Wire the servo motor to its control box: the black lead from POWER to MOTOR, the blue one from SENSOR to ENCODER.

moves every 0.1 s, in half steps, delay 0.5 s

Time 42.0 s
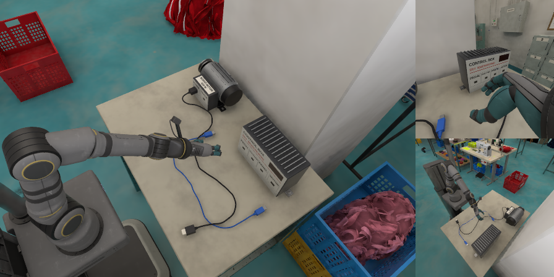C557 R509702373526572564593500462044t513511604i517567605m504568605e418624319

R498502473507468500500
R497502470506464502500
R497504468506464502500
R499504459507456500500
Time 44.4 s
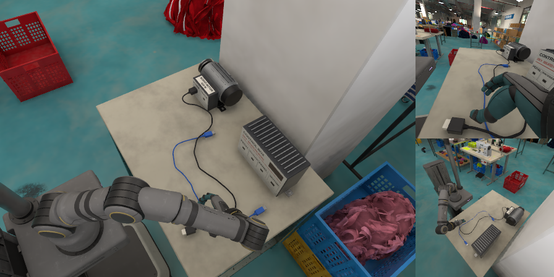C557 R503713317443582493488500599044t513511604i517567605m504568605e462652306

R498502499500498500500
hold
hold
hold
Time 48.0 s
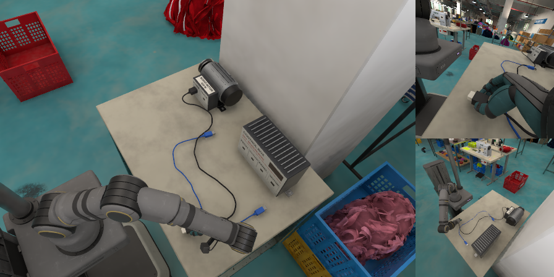C557 R495722310452586484468500595019t513526603i518557605m504558604e460649306

hold
R500498500
hold
hold
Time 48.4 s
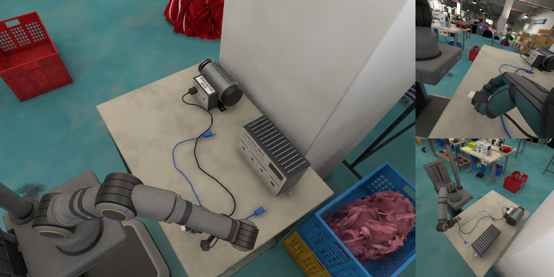C557 R495716310452586484468500595019t513526603i518557605m504558604e458647306

B500496500
B500484500
B499472500
B499468500
B500477500
hold
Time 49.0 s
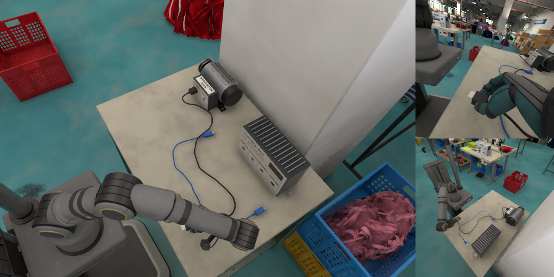C557 R495716310452586484468500595019t513526603i518557605m504558604e458647306

hold
hold
hold
hold
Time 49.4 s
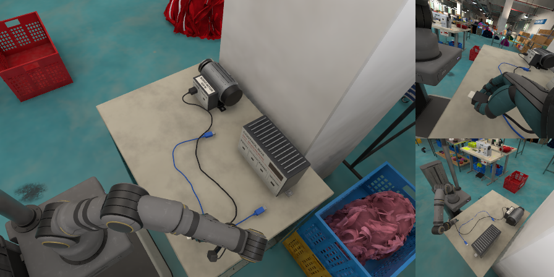C557 R500716302452586484468500595019t513526603i518557605m504558604e463647298

hold
R508496506500514500500
R517494510500530500500t503519493
R530490517500552500500
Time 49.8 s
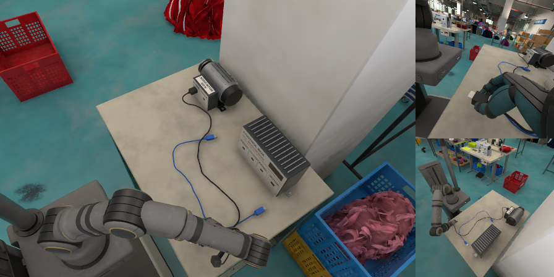C557 R502715301452586484468500595019t513526603i518557605m504558604e464647297

R537488523500566500500
R542488527500576500500
R542488527500580500500t503522492i499483495m500492498
R541490529502582501500t503525489i499481493m500491497
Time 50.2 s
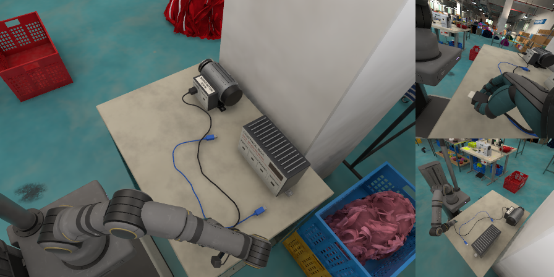C557 R502715301451586484469500595019t513526603i518557605m504558604e464647296

R539490527502582501500t504528487i499479492m500490497
R539492527502582501500t503527488i500480493m500491497
R539492527500580500500t503526488i500481493
R538494529500580500500t502525489m501492497
